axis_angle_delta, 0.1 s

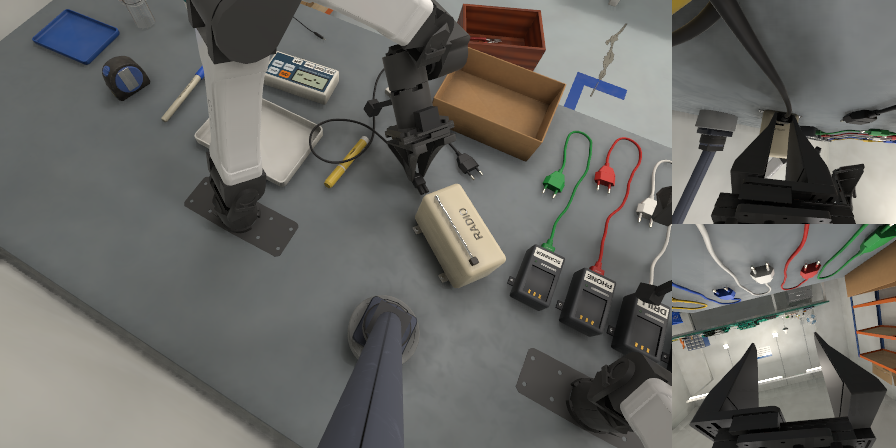R 356 -299 109, 92 12 -38, -11 99 4, 75. L 266 71 30, -43 -56 -70, 78 -62 2, 19. Camera -102 19 590, 35 20 -91, 49 -87 0

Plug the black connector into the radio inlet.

left position: -0.5 -0.8 -0.2; rotation: -0.89 0.44 0.12 2.0; gripper: 0.9
